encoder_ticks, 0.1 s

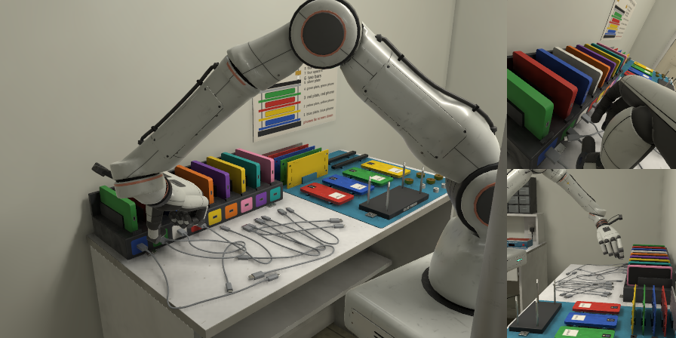R joints -45 41 91 -79 77 127, 638 307 62, 34 -2 -94, 41 -89 17, 15, tips 24 41 155, 25 93 157, 9 61 106, -14 57 94, -31 55 85. Torso joints 518. Base. Camera -317 684 572, 79 -51 -34, -55 -84 -2
1532,2518,3087,1151,2924,3497,15,24,41,155,25,93,157,9,61,106,-14,57,94,-31,55,85,518,0,0,2048

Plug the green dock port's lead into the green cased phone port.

1538,2555,3048,1152,2921,3499,15,24,41,155,25,92,157,9,62,106,-14,57,93,-30,55,84,518,0,0,2048
